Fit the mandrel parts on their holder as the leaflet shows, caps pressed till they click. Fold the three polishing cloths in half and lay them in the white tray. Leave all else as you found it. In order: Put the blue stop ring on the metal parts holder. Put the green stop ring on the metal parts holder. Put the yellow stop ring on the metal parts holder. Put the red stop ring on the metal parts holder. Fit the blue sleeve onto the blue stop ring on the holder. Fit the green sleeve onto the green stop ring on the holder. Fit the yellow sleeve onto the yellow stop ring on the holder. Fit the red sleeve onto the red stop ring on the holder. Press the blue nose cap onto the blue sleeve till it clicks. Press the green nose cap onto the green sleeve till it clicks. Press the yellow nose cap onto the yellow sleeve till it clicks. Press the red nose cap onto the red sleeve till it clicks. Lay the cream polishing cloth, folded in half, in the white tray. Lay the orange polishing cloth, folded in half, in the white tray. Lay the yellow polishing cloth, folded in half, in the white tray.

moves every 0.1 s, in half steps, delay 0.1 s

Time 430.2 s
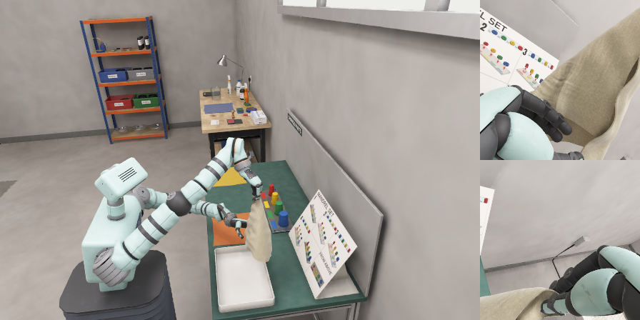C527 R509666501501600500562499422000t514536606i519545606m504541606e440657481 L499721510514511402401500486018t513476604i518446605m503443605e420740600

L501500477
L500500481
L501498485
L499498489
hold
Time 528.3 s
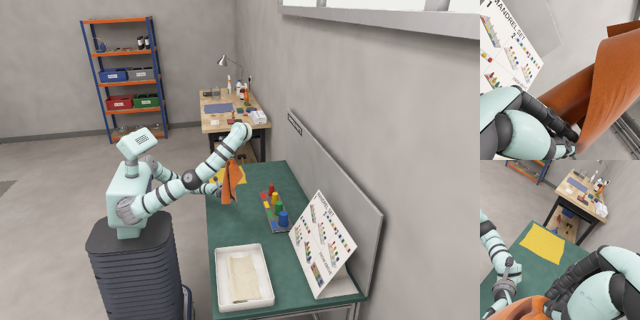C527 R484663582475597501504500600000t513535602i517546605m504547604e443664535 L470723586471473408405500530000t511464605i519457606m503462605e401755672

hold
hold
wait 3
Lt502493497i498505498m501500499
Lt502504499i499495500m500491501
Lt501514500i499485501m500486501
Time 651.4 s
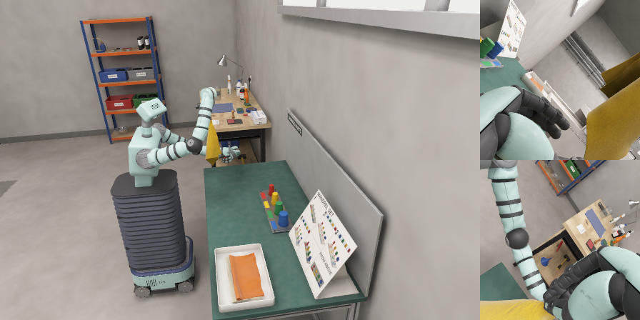C527 R445658704509600502474500597000t514538602i519544605m503545605e428671643 L456738729420485442441499581032t513483604i518438605m503438605e404741780

L487504477496510507500
L486502479496510507500
L481500479496510505500
L477498480497510503500
L474494483499510504500
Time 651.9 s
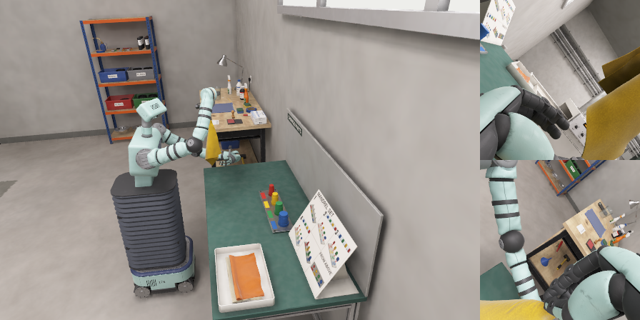C527 R445658704509600502474500597000t514538602i519544605m503545605e428671643 L453739723416477451449500586032t513483604i518438605m503438605e405740772

L473492485499510504500
L473492487497510503500
L473492487497510501500
L475492488499508502500e490512478
L478492491499506502500e491510476
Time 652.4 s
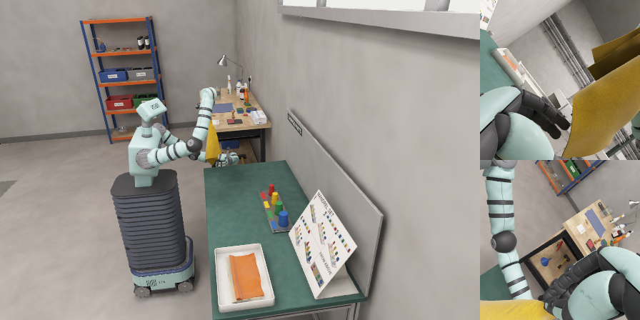C527 R445658704509600502474500597000t514538602i519544605m503545605e428671643 L446738719413474459458500591032t513483604i518438605m503438605e402745768

L481494494499506502500e495504482
L487494496e500500487
L492496498
hold
hold
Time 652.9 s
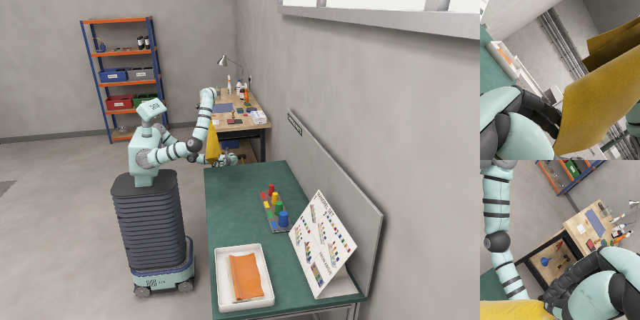C527 R445658704509600502474500597000t514538602i519544605m503545605e428671643 L443738718412473462460500592032t513483604i518438605m503438605e399748763

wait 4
L495494503
hold
hold
hold
Lt500495500i500504500m500505500
hold
Li500504500m500505500
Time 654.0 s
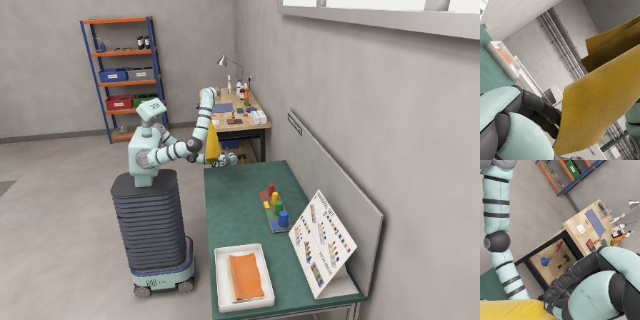C527 R445658704509600502474500597000t514538602i519544605m503545605e428671643 L443737718412473462460500592031t513482604i518439605m503439605e399748764

Lt500496500i500504500m500505500
Lt500496500i500504500m500505500
Li500504500m500505500
Lt500497500i500504500m500505500
Lt500496500i500504500m500505500
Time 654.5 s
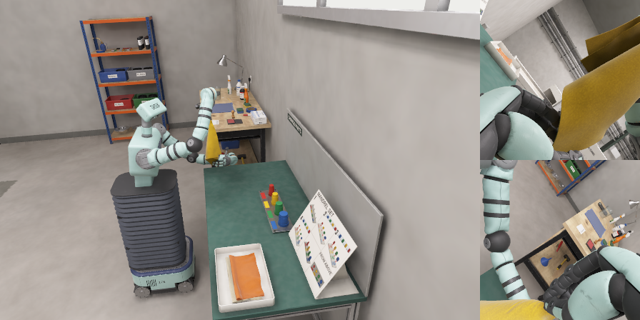C527 R445658704509600502474500597000t514538602i519544605m503545605e428671643 L443737718412473462460500592017t513476604i518445605m503447605e399748764

Lt500496500i500505500m500505500
Lt500496500i500505500m500505500
Lt500496500i500505500m500505500
Lt500496500i500505500m500506500
Lt500496500i500505500
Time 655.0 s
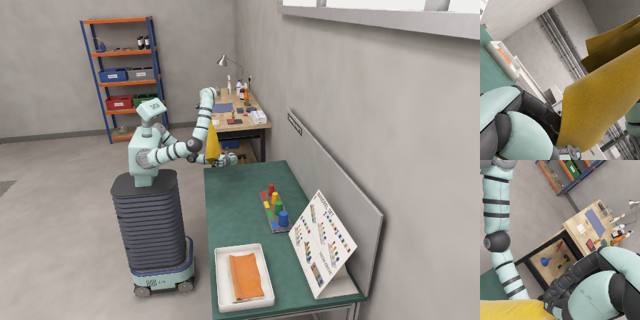C527 R445658704509600502474500597000t514538602i519544605m503545605e428671643 L443737718412473462460500592005t513471604i518452605m503454606e399748764

Lt500496500i500505500
Lt500495500i500506499m500505499
Lt500494499i500506498m500505499
Lm500503499
Lt500491497i499505498m501504497
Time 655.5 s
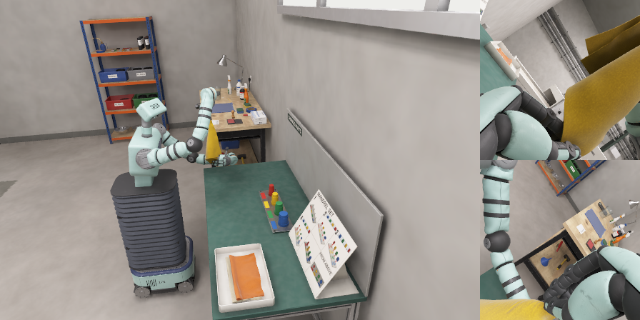C527 R445658704509600502474500597000t514538602i519544605m503545605e428671643 L443737718412473462460500592000t513469606i518457606m503458607e399748764

Lt500487496i498507498m501505497
Lt500486495i498508497m501506497
hold
hold
Li500508497
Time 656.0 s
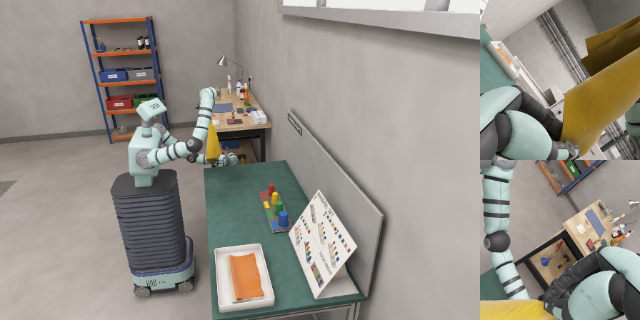C527 R445658704509600502474500597000t514538602i519544605m503545605e428671643 L443737718412473462460500592000t513468605i517458605m503458607e399748764

hold
hold
hold
hold
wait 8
R498500499500502500500 L498494508501500496500
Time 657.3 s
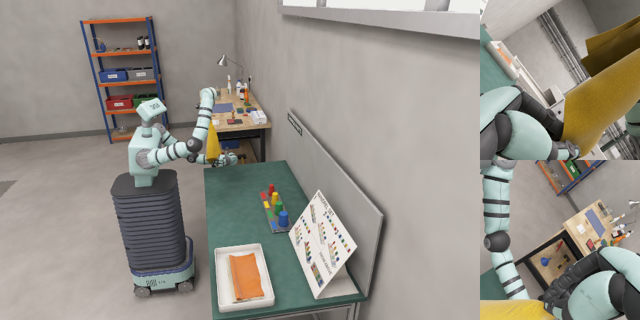C527 R445658704509600502474500597000t514538602i519544605m503545605e428671643 L443737718412473462460500592000t513468605i518458605m503458607e399748764

R501504496500506500500 L499488515502498492500
R506506494499510502500 L500484519505496491500
R509510490499514504500 L500480525508494488500e503498528
R510514489501516504500 L502476532509492484500e504496539
R512514489501518504500 L503474535511490480500e505492544
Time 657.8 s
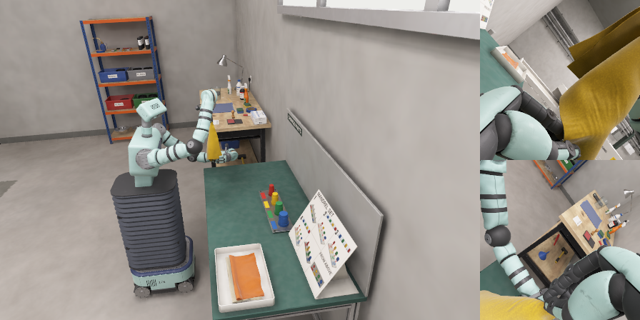C527 R447660702507600501483500599000t514538602i519544605m503545605e429673641 L444735723411483457457499590000t513468605i518458605m503458607e400748768

R513514487499518504500 L503472535511490480500e507488544
R513516487498518506500 L503472537510490482500e507484544
R513518487498518506500 L503474537510490482500e505484544
R513518487499518504500 L503474535511490480500
R513520487501518504500 L503474535511490480500
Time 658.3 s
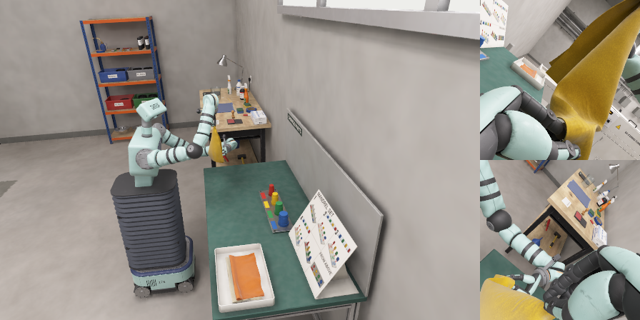C527 R452666698502600500500500600000t514538602i519544605m503545605e429677636 L446729732415504448448498585000t513468605i518458605m503458607e400746780

R513520487501516504500 L503472535510492482500
R512520489502516507500 L503470535510492482500
R512520489501516509500 L502470532511490480500
R510522489501516509500 L503470528512490481500
R508524490501514509500 L502468526514492483500
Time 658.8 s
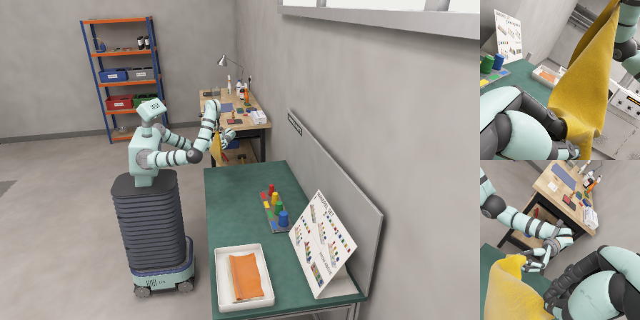C527 R455672695496600501516499599000t514538602i519544605m503545605e429682632 L448722741422525442440500580000t513469605i518458605m503458607e401742788

R508522490503514509500 L503466524516492482500
R509522490504514508500 L501466521518492483500
R509524490502514507500 L502464520518492483500
R509524490502514507500 L502464520516492482500e511474512
R507524492501512509500 L502464520516492482500e511474510
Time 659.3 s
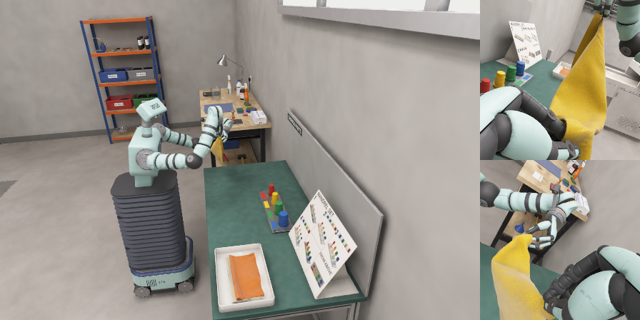C527 R458680692488599505529499596000t514538602i519544605m503546605e429688627 L450714748433547442434498575000t513469605i518458605m503458607e403735795

R508524490501512509500 L502464520518492483500e509472511
R509524492504514508500 L501464517518492483500e508468515
R508524494504514508500 L501464517516492484500e508470515
R506524494501514509500 L501464517516492482500
R506526494501514509500e499528497 L501466517518492483500
